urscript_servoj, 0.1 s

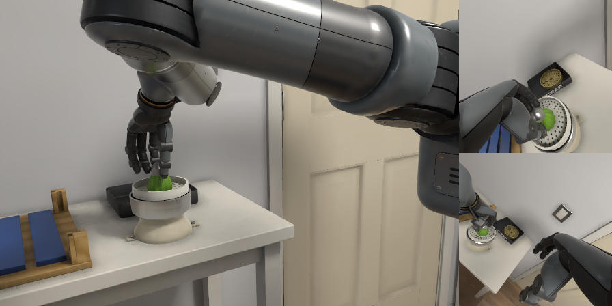R joints 123 45 -77 100 -88 88 -98, 429 87 313, -1 0 -100, 100 0 -1, 75, tips 16 1 124, 28 92 125, 6 92 124, -13 40 66. L joints 83 102 -90 128 68 -48 56, 556 311 136, -1 -1 -100, -100 2 1, 37, tips 17 -20 124, 26 -74 125, 6 -74 124, -15 -74 121. Torso joints 615. Base. Camera -193 646 344, 81 -54 -22, -57 -82 -4
servoj([2.1488, 0.7819, -1.3427, 1.7414, -1.5370, 1.5428, -1.7096]) # right
rq_move(57) # right
set_thumb([0.016, 0.001, 0.124]) # right
set_index([0.028, 0.092, 0.125]) # right
set_middle([0.006, 0.092, 0.124]) # right
set_ring([-0.013, 0.040, 0.066]) # right
servoj([1.4533, 1.7776, -1.5675, 2.2370, 1.1899, -0.8385, 0.9707]) # left
rq_move(156) # left
set_thumb([0.017, -0.020, 0.124]) # left
set_index([0.026, -0.074, 0.125]) # left
set_middle([0.006, -0.074, 0.124]) # left
set_ring([-0.015, -0.074, 0.121]) # left
set_torso([0.615])
set_base([0.000, 0.000, 0.0000])

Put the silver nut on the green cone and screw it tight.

servoj([2.1465, 0.7827, -1.3442, 1.7445, -1.5394, 1.5400, -1.7076]) # right
set_thumb([0.017, 0.002, 0.124]) # right
set_index([0.028, 0.093, 0.125]) # right
set_ring([-0.013, 0.040, 0.067]) # right
servoj([1.5139, 1.6891, -1.6270, 2.2664, 1.0216, -1.1240, 1.5065]) # left
rq_move(155) # left
set_torso([0.616])
set_base([0.000, 0.000, 0.0003])
